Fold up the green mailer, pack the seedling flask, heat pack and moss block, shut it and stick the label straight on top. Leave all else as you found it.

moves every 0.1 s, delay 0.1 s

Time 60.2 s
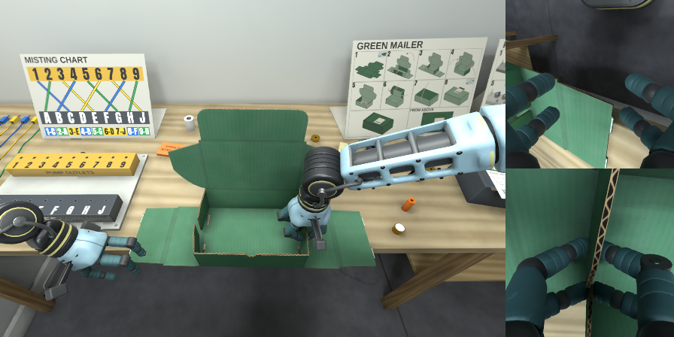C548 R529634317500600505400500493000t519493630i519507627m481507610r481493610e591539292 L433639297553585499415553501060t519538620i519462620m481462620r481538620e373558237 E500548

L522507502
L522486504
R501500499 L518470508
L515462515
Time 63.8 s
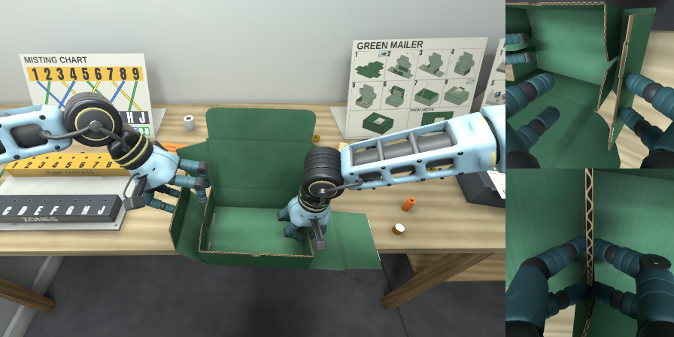C548 R529634317499600505400500493000t519493632i519507627m481507610r481492610e591539292 L463605319549587499413549502060t519539620i519462620m481462620r481538620e381547266 E500548

L430511500500500490500
L439514500500500492500
L450515500500500495500
L469511500
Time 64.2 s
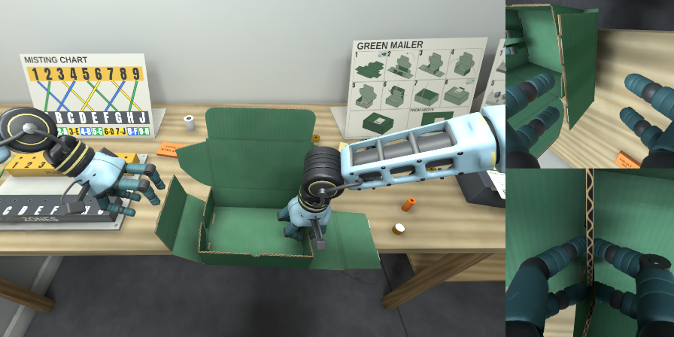C548 R529634317499600505400500493000t519493632i519507627m481507610r481492610e591539292 L441609320559581499419559502060t519538620i519462620m481462620r481538620e375553253 E500548

L485506499
L496502499
hold
L500499499500500500500
hold
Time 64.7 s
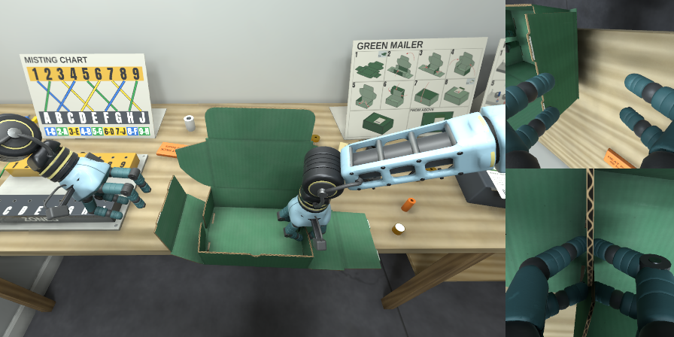C548 R529634317499600505400500493000t519493632i519507627m481507610r481492610e591539292 L438610320559581499419559502060t519538620i519462620m481462620r481538620e375553251 E500548

hold
L506507501500501499500
L512515503500501498500
L520523504500501497500
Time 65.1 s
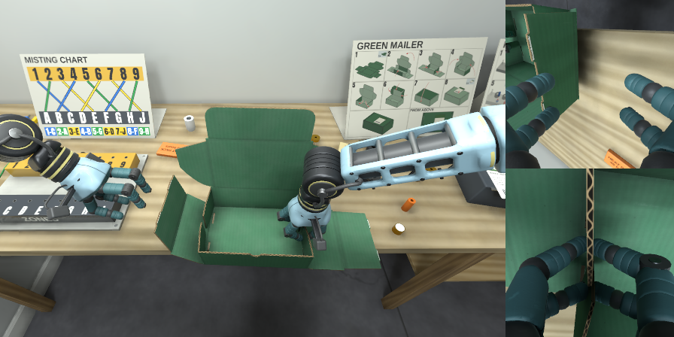C548 R529634317499600505400500493000t519493632i519507627m481507610r481492610e591539292 L440613320560580498420560503060t519538620i519462620m481462620r481538620e375554253 E500548

L526527504500501496500
L533524501500501494500
L539518499500500493500
L543511498500500494500e509501522
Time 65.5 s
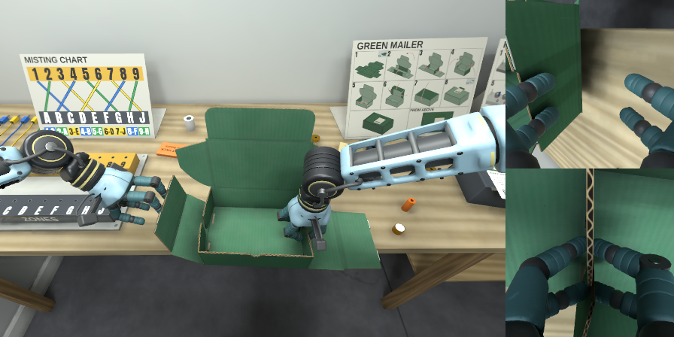C548 R529634317500600505400500493000t519493632i519507627m481507610r481492610e591539292 L451621321565576497424565503060t519538620i519462620m481462620r481538620e378556259 E500548

L545506497
L546502497
L547501497
L546500497
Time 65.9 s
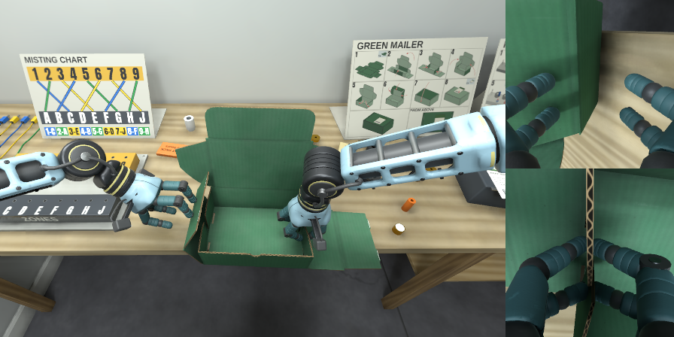C548 R529634317500600505400500493000t519493632i519507627m481507609r481492610e591539292 L465622321567575497425567503059t519538620i519462620m481462620r481538620e381555267 E500548

L544501497501500502500
L535504497501500507500m500499501
L525508497501500513500
L514512498501500518500
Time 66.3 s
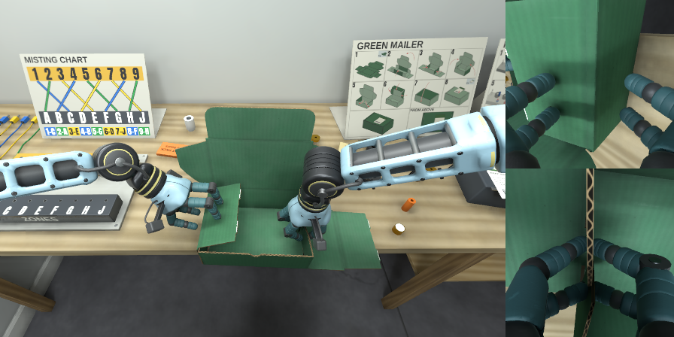C548 R529634317500600505400500493000t519493632i519507627m481507609r481492610e591539292 L477624320561579497421562504059t519538620i519462620m481462620r481538620e388553276 E500548

L506513499501500522500
L500512500501500524500
L497510500502500524500
L495509500502499524500e531477522
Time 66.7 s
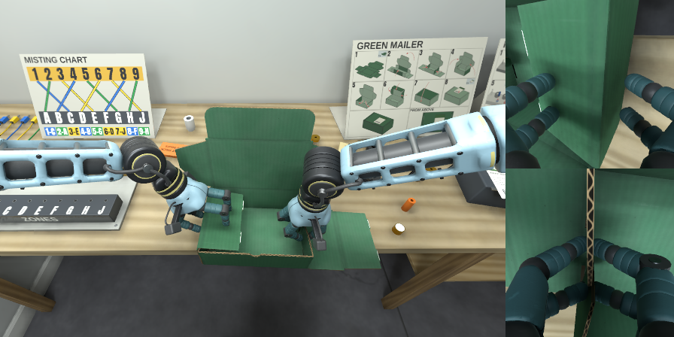C548 R529634317500600505400500493000t519493632i519507627m481507609r481492610e590539292 L477628320540592498408540504059t519538620i519462620m481462620r481538620e396547284 E500548

L495508499502500525500
L494507500501500525500
L495508500501500524500i500499501
L495509500501500522500
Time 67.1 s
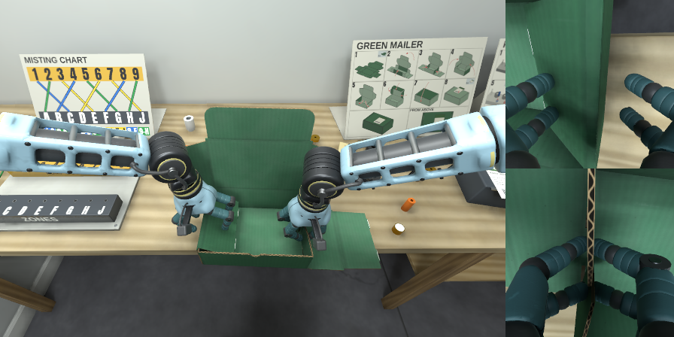C548 R529634317499600505400500493000t519493632i519507627m481507609r481492610e590539292 L475631320513599499401513505060t519538620i519462620m481461620r481538620e407540291 E500548

L496511500501500518500
L497508499501500512500
L498505499i500501501m500501500
hold
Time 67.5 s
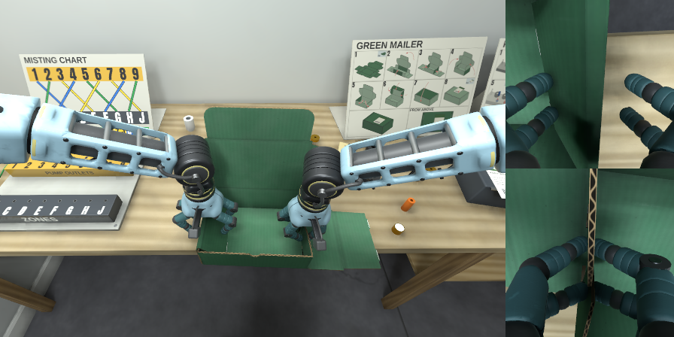C548 R528634317499600505400500493000t519493632i519507627m481507609r481492610e590539292 L473633320497600500400497505061t519538620i519461620m481461620r481538620e414539294 E500548

Li500502500
hold
hold
R501500499t499499498 L500503499t500488489i500501500r500487490
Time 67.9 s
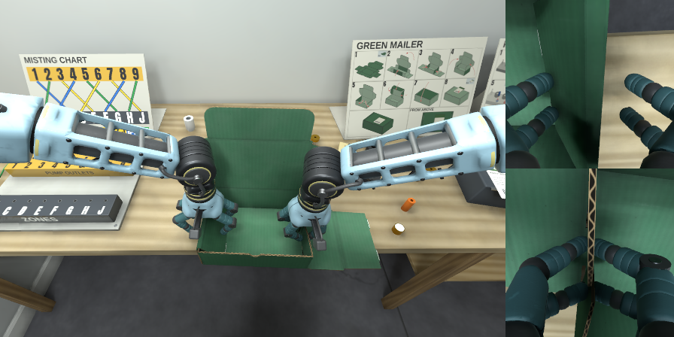C548 R529634317499600505400500493000t519493632i519507627m481507609r481492610e590539292 L473634320497600500400497505060t519537620i519461620m481461620r481538620e415539294 E500548

R502500499t498498498e504505499 L499505499
R503500499t498498497e507508498 L499507499t500489490
R504500499t498501497i500495498e507509498 L499507499500500501500t500491496r500491495
R504500499t499505497i500497498e506507498 L499508499t500489499r500491498
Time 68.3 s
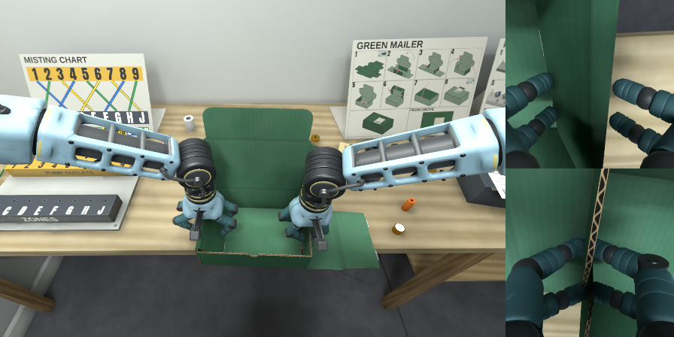C548 R530634317499600505400500493000t517488630i519505626m481507609r481492609e592541291 L473635320497600500400497505046t519524609i519462620m481462620r481525610e415540295 E500548

R504500499t500509499i500497499 L499508499t500488500r500490499
R504500499 L499508499t500494500i500501499m500501499
R503500499 L499507499t500502498i500508498m500508498r500498497
Rt503502501 L499505499i500509498m500509498r500500497
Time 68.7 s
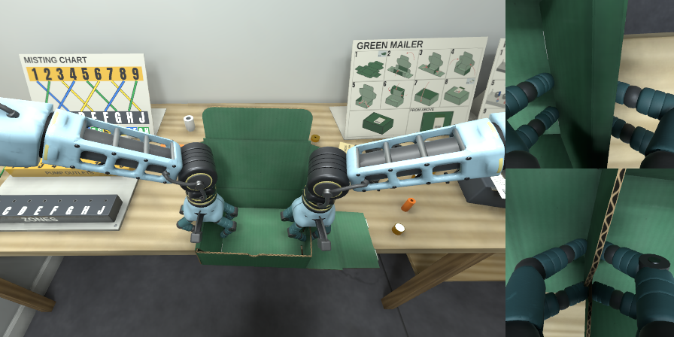C548 R531634317499600505400500493000t517492631i519507627m481507609r481492609e594542290 L473638320496600500400496505036t519516608i519464619m481465619r481516608e416541295 E500548

R502501499t504501501i500494497 Lt500498498i500515493m500515493r500496497
Rt504502501
Li500509494m500509494
Rt500505498 Lt500497499r500496498
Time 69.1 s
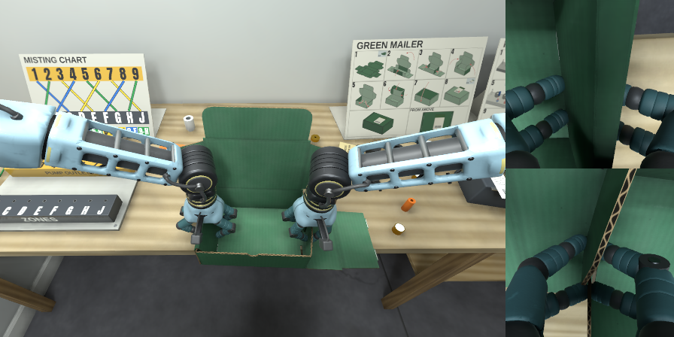C548 R531634317499600505400500492000t521491633i519506627m481507609r481493609e594542290 L473639320496600500400496505026t519515607i519473615m481473615r481515607e416541295 E500548

Rt497506496i500495498 Li500505497m500505497r500495498
Li500506497m500505497r500495497
R500499499 Lt500497498m500506497r500494497
Rt498501499 Li500507497m500507497
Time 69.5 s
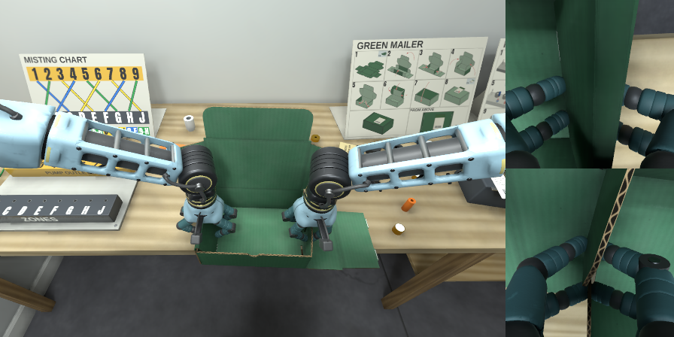C548 R531634317499600505400500493000t519491631i519507627m481507609r481493609e594542290 L473639320496600500400496505024t519514607i519474614m481474614r481514607e416541295 E500548

Lt500496498i500508497m500508497r500494496
Rt498502499 Li500509497m500509497r500493496
R500500499t498504498 Lt500496497i500510496r500493495
Rt499506498 Li500511496m500510496r500492495
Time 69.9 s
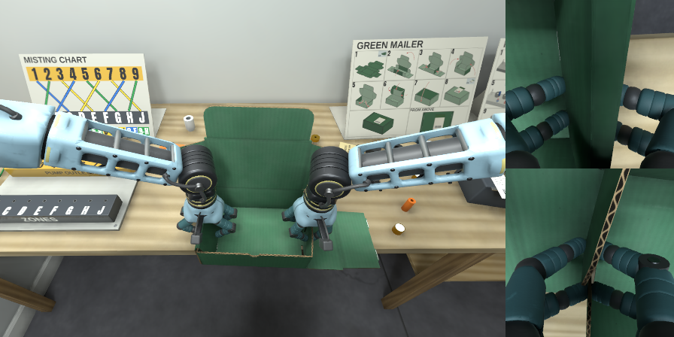C548 R531634317499600505400500493000t518490631i519506627m481507609r481493610e594542290 L473639320496600500400496505023t519513606i519474614m481475614r481513606e416541295 E500548

Rt500508497 Lt500496497m500510496
Lt500496497i500511495m500511495r500492494
L500500499t500496497m500510496r500492494
Lt500496497i500510496r500492494
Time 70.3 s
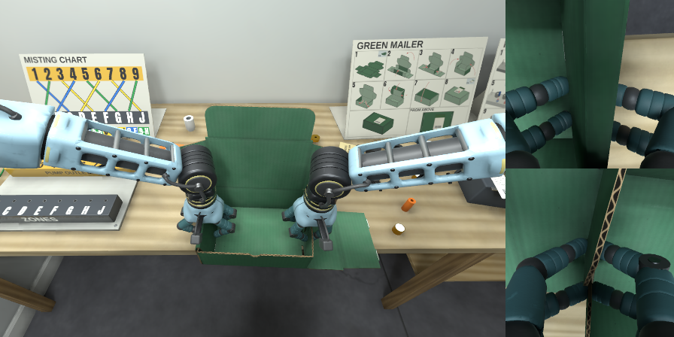C548 R531634317499600505400500493000t518492631i519507627m481507609r481493609e594542290 L473639320496600500400496504017t519511606i519478613m481478613r481511605e416541295 E500548

Lr500492494
Lt500496496m500508496r500492494
Lt500496496i500508496r500492494
Li500508496m500508496
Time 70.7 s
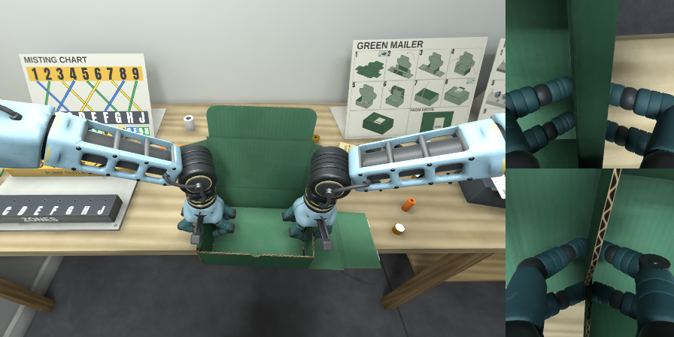C548 R531634317499600505400500493000t518492631i519507627m481507609r481493609e594542290 L473639320496600500400496504012t519509605i519481612m481481612r481509604e416541295 E500548

Lt500496496i500508496r500492494
Lm500507497
Lt500498497i500505498m500505498r500494496
Li500502499m500502499r500497497
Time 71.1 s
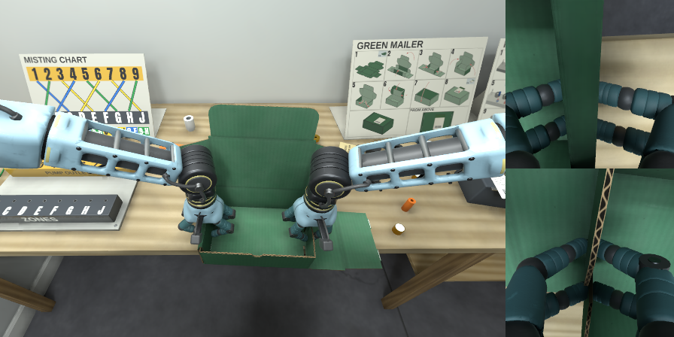C548 R531634317499600505400500493000t518492631i519507627m481507609r481493610e594542290 L473639320496600500400496504009t519508604i519483612m481483612r481507603e416541295 E500548

Lt500501498i500498501m500498501r500499499
R499500500 L500499499i500497501m500497501
R498500500501499500500 L500498499500500501500t500495498i500503494m500503495r500493499
L500497499t500491499i500508490m500508490r500491499
Lt500491498i500510489m500509489r500490498
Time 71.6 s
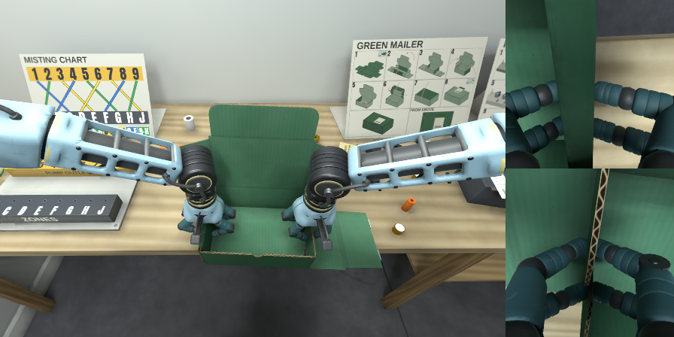C548 R531634317499600506400500492000t518492631i519507627m481507609r481492610e594542290 L473638320496600500400496504005t519504604i519483609m481483609r481504603e416541295 E500548

L501497499t500495500i500508492m500507492
Lt500499501i500503497m500503497r500496500
L501497499t500501501i500501498m500501498r500499501
Lt500501502i500499499m500499499r500500502
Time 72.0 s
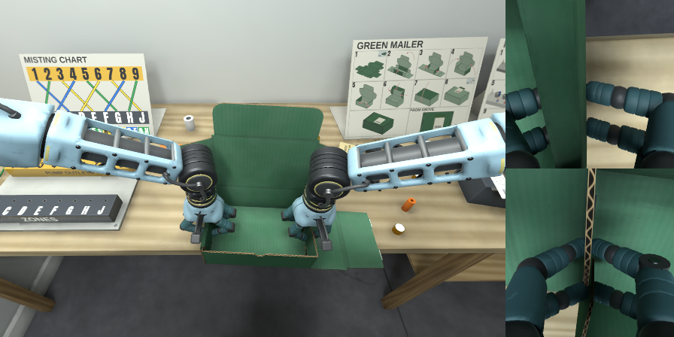C548 R531634317499600506400500492000t518492631i519507627m481507609r481492610e594542290 L473638320496600500400496504006t519503605i519481608m481481608r481503604e416541295 E500548

Lt500501502i500498500m500498500r500501502
L500498499t500501501i500497501m500497501
Lr500501501
Lt500502501i500499500m500499500r500502502
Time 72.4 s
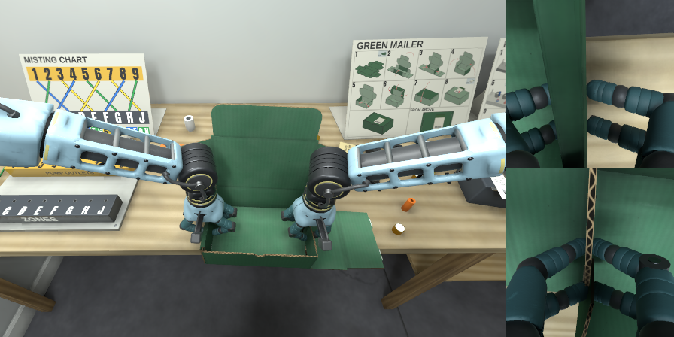C548 R531634317499600506400500492000t518492631i519507627m481507609r481492610e594542290 L473637320496600500400496504010t519505607i519478609m481479609r481505607e416541295 E500548

Lt500500501i500501499m500501499r500500501
Lt500499501i500503499m500503499r500498500
Lt500498499i500504498m500503498r500497498
Lt500498499i500503499m500502499
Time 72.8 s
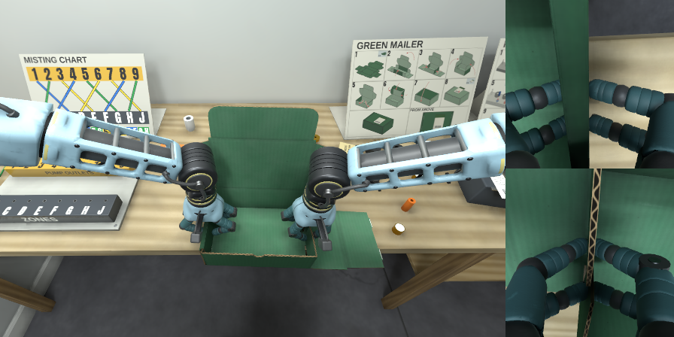C548 R531634317499600506400500492000t518492631i519507627m481507609r481492610e594542290 L473637320495600500400495504008t519505608i519480608m481481608r481505608e416541295 E500548

Li500501500m500501500r500498500
Lt500499500r500499500
Lt500500501i500499501m500499501
hold
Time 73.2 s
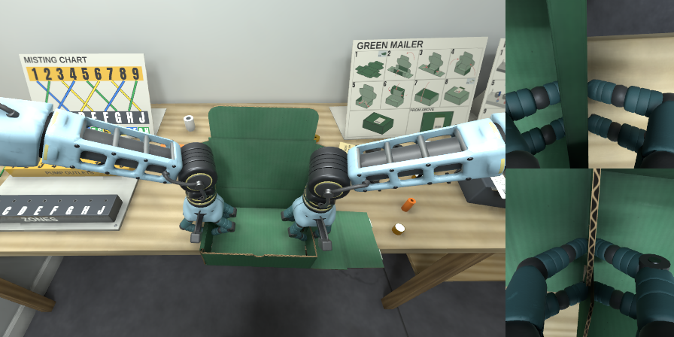C548 R531634317499600506400500492000t518492631i519507627m481507609r481492610e594542290 L473637320495600500400495504008t519504608i519480608m481481608r481505608e416541295 E500548

L501504499t500500499m500500499r500500499
L501508499t500501499i500500499m500499499r500501499
L501511499t500503499i500497499m500497499r500503499
L501511499t500504500i500497500m500497500r500504500
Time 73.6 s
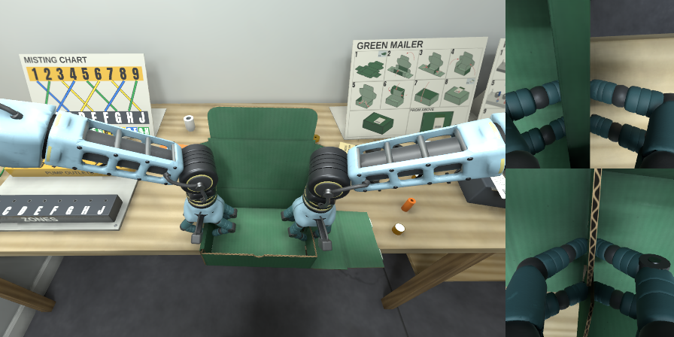C548 R531634317499600506400500492000t518492631i519507627m481507609r481492610e594542290 L473640320495600500400495504011t519506608i519479608m481479607r481506608e416542296 E500548

L501510499m500499500
L500508499i500502500m500504500
L499508499t500506501i500505500m500507501r500506501
L499509499i500508500m500507501r500506501
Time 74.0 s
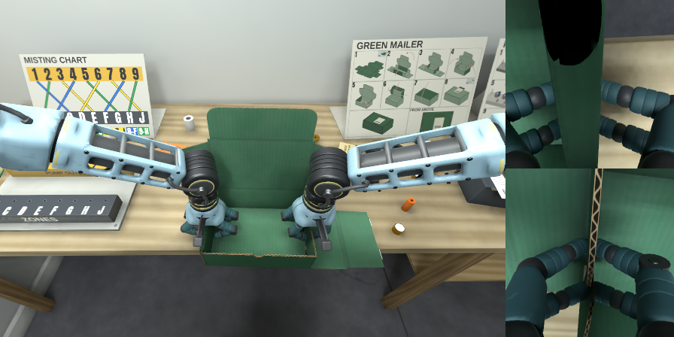C548 R531634317499600506400500492000t518492631i519507627m481507610r481492610e594542291 L473642320496600500400496504014t519510608i519479608m481481608r481510608e417543296 E500548

R500500500 Lt500505501
hold
L498509499
hold
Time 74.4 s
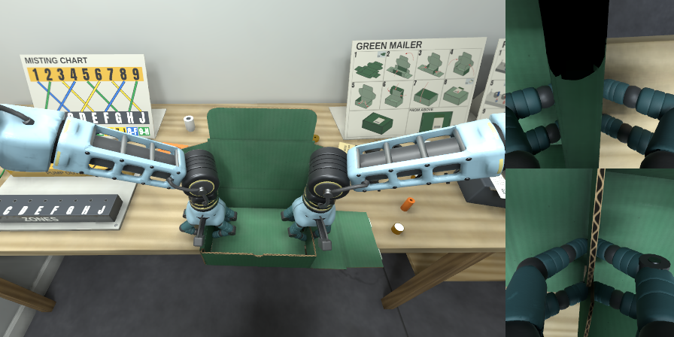C548 R531634318499600506400500492000t518492631i519507627m481507610r481492610e594542291 L473642321496600501400496504014t519514609i519484609m481485609r481514609e417544297 E500548

hold
Lm500501501
Rt501500500i500497499m500497498r500504498 Li500501501
Rt499500500i500500501m500500501r500499500
Rt500498501i500502501m500502500r500498500 Lm500501500
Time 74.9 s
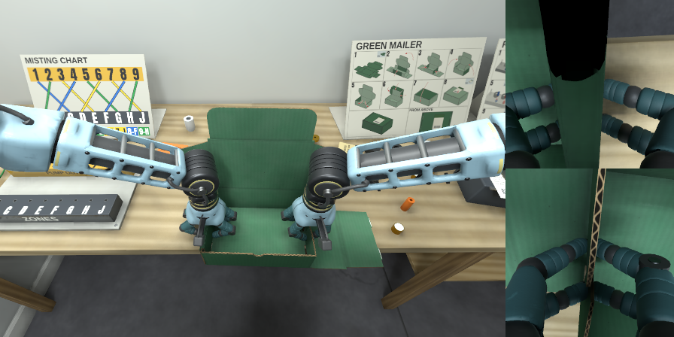C548 R531634318499600506400500492000t518491631i519507628m481507610r481492610e594542291 L473642321496600501400496504014t519514609i519485609m481485609r481515609e417544297 E500548

Rt500497502i500504502m500504500r500496500
Rt500485503i500516504m500512499r500488499 Li500501500
Rt501472502i500528505m500522502r500477502 Li500502499
Rt501475500i500528503m500527510r500473510 Lm500501499
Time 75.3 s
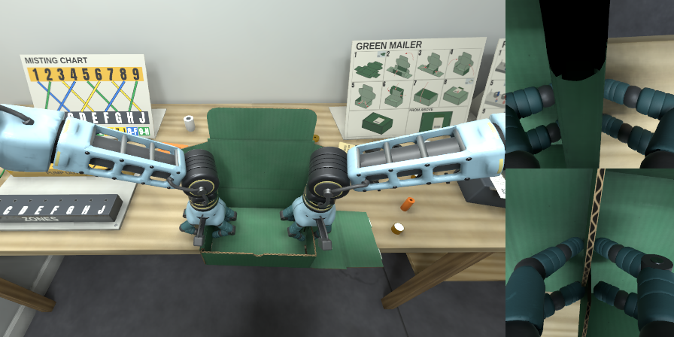C548 R531634318499600506400500492037t518472635i519525633m481521611r481477611e594542291 L473642321496600501400496504014t519514609i519485610m481485609r481515609e417544297 E500548

Rt501482497i500520500r500480509
Rt500493492i500510493r500489507
Rt500498489i500502488
Rt500501489i500501490
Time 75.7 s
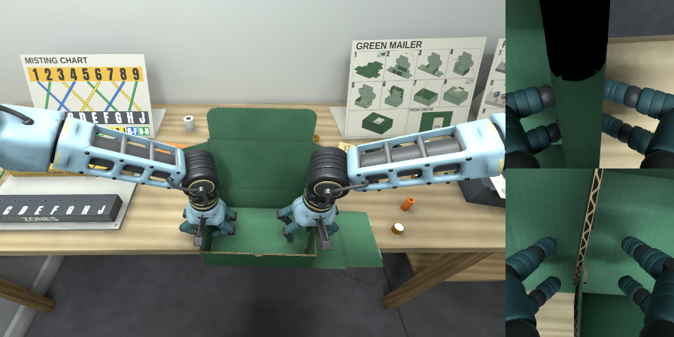C548 R531634318499600506400500492061t518461628i519538628m481537620r481462619e593542291 L473642321496600501400496504013t519514609i519485609m481485609r481515609e417544297 E500548

Ri500500492
hold
Li500502499
R499497500 L498508499
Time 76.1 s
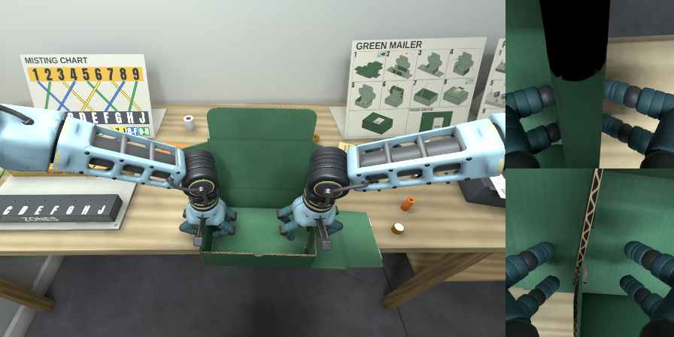C548 R531634318499600506400500492059t519462621i519538620m481538620r481462620e594542291 L473642321496600501400496504013t519514609i519485609m481485609r481515609e417544297 E500548

R499492500 Li500502498m500501499
R499481500 L498507499
R499467500 L498506499
R503457498500501501500 L498505499
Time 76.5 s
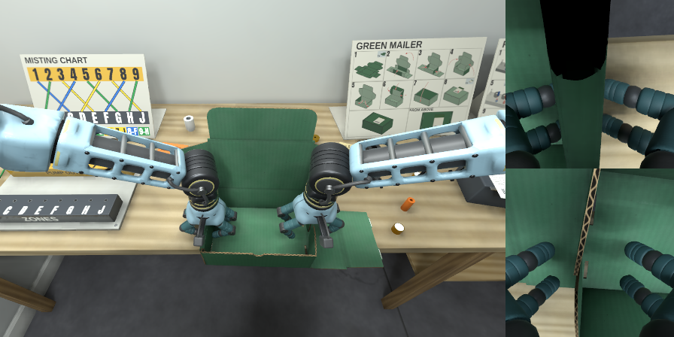C548 R531629318499600506400500492059t519462621i519538620m481538620r481462620e595540290 L474642321496600501400496504013t519514609i519485609m481485609r481515609e417543297 E500548

R510454494499502504500
R521462487498503509500
R533475480496505514500
R542489474495506518500
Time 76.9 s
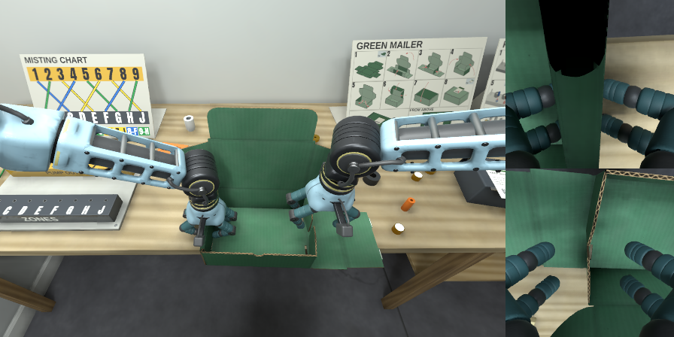C548 R538615313488599505401488496059t519462621i519538620m481538620r481462620e607537279 L474642320496600501400496504014t519514609i519485609m481485609r481515609e417543297 E500548

R547499470495507521500
R548510469496506521500
R548521469497504521500
R546531470498502519500
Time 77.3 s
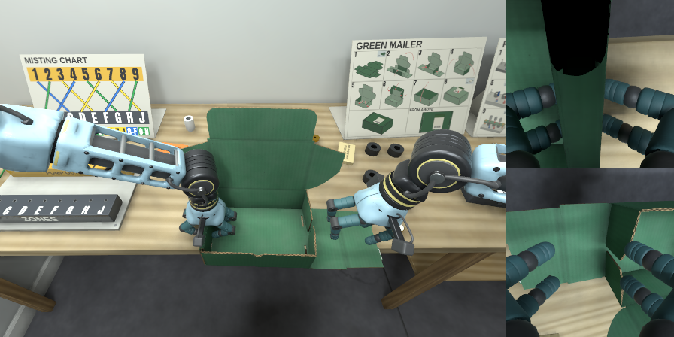C548 R552617304467594502406467502059t519462621i519538620m481538620r481462620e624550252 L473642321496600500400496504013t519514609i519485609m481485609r481515609e416543297 E500548

R545537471499501518500
R539535475500501515500e503521441
R530528481500501511500e500508461
R519518488500500506500
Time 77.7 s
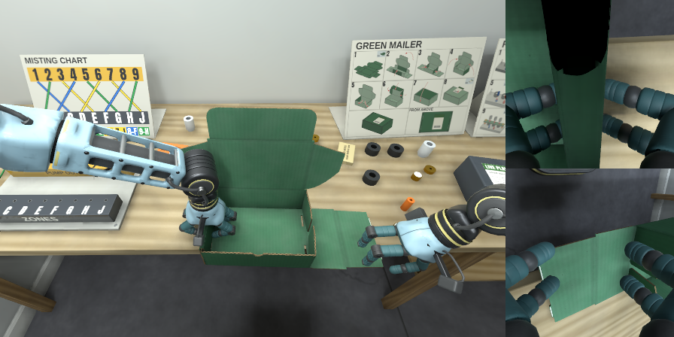C548 R566629295448585503415448504059t519462621i519538620m481538620r481462620e627559230 L473642321496600500400496504013t519514609i519485609m481485609r481515609e416543297 E500548

R509509494
hold
hold
hold
Lm500502499
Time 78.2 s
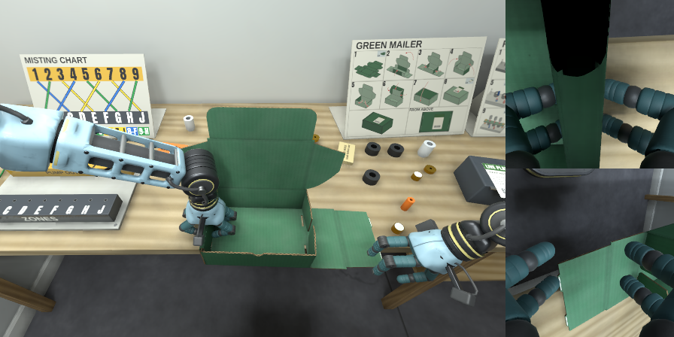C548 R568630295447585502415447503059t519462621i519538620m481538620r481462620e627559228 L473641321496600501400496504013t519514609i519485609m481485609r481515609e417543297 E500548

hold
R498499500
R497499501
hold
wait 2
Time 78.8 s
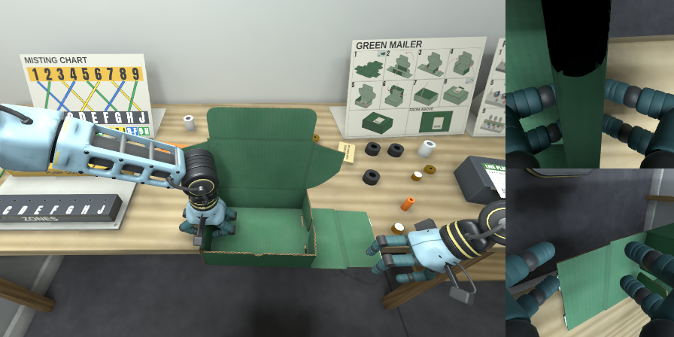C548 R567630295447585502415447503059t519462621i519538620m481538620r481462620e627559228 L473641321496600501400496504013t519514609i519485609m481485609r481515609e417543297 E500548

R500510500 Li500503499
R500522501
R499532502 Lm500501499
R495534503
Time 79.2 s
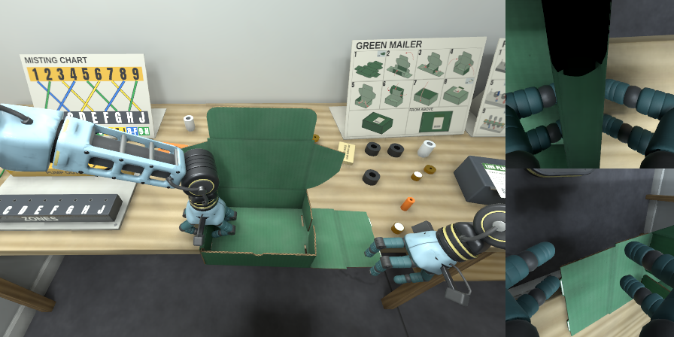C548 R567638296447585502415447503059t519462621i519538620m481538620r481462620e627558231 L473641321496600501400496504013t519514609i519485609m481485609r481515609e417543297 E500548

R487523503
R479508502 Li500502498
R478486503
R482470505
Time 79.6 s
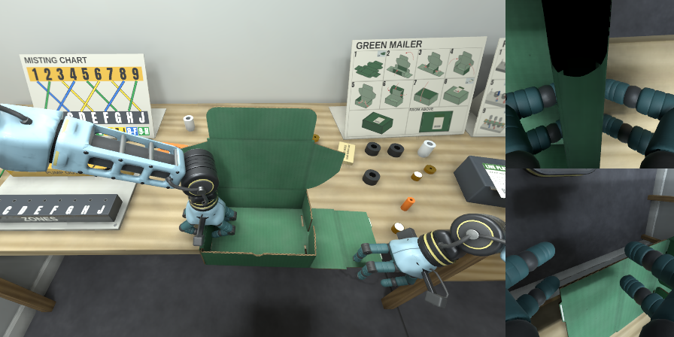C548 R562641296447585502415447503059t519462621i519538620m481538620r481462620e627558238 L473641321496600501400496504013t519514609i519485609m481485609r481515609e416543297 E500548

R486461512
R486460518
R484462525
R481464529500499501500
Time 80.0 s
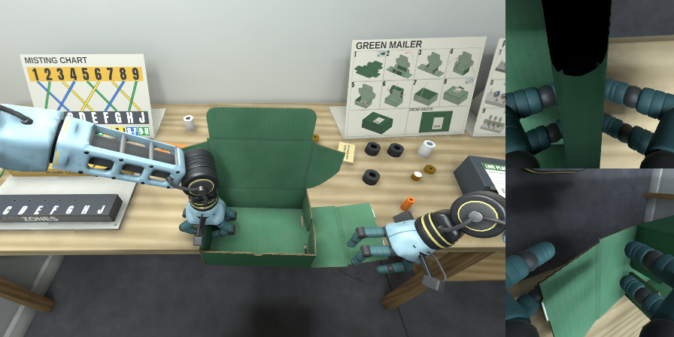C548 R557626303447585502415447504060t519462621i519538620m481538620r481461620e627557240 L473641321496600500400496504013t519514609i519485609m481485609r481515609e416543297 E500548

R479466530
R476467529
R472467526500500500500t500500499
R468468522500500499500
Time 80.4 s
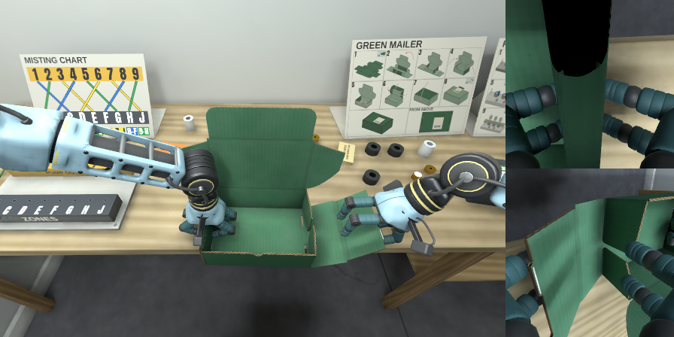C548 R549615312447585502415447503060t519461620i519538620m481538620r481461620e625554251 L473641321496600501400496504013t519514609i519485609m481485609r481515609e416543297 E500548

R464470517501500498500t500501499
R460473512501500497500
R456477508500500496500r500501500e482481537
R453481505500500495500t500501500
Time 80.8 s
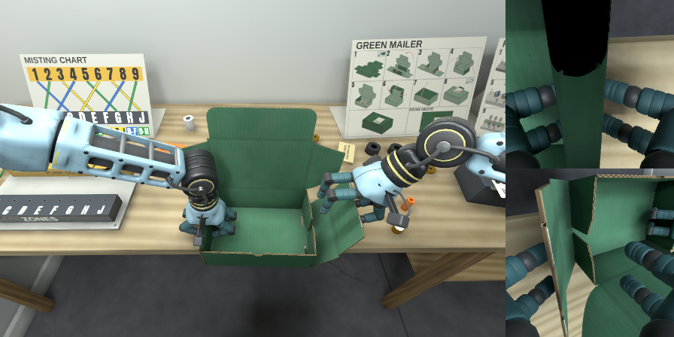C548 R536606316451587502413451503060t519462620i519538620m481538620r481461620e620549263 L473642321496600500400496504013t519514609i519485609m481485609r481515609e416543297 E500548

R453487504500500493500
R454493503500500492500e468479541
R456502502500500491500e464480540
R459509501500500490500
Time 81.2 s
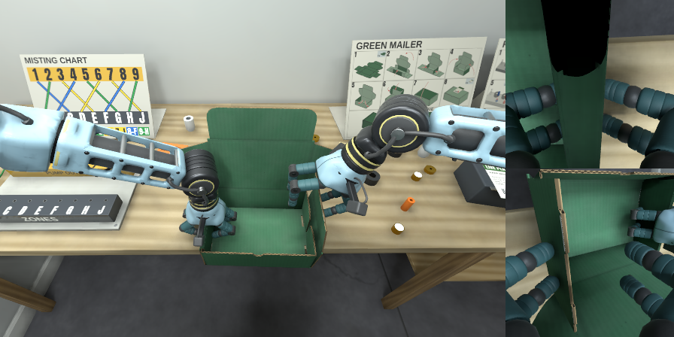C548 R523604318458591501409458503060t519462620i519538620m481538620r481462620e610542277 L473642320496600501400496504013t519514609i519485609m481485609r481515609e417543297 E500548

R464518500500500488500r500501500
R468524500500500485500t500501501
R473529500500500484500r500502500
R478531500500500483500
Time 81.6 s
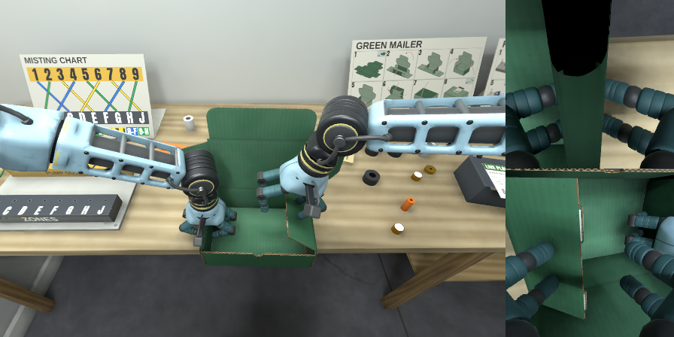C548 R512612318474596501404474503060t519461620i519538620m481538620r481462620e594538289 L473642320496600501400496504013t519514609i519485609m481485609r481515609e417543297 E500548

R485530500500500484500
R491526500500500487500r500500501
R497511500501500495500r500499500
R503495499501500504500
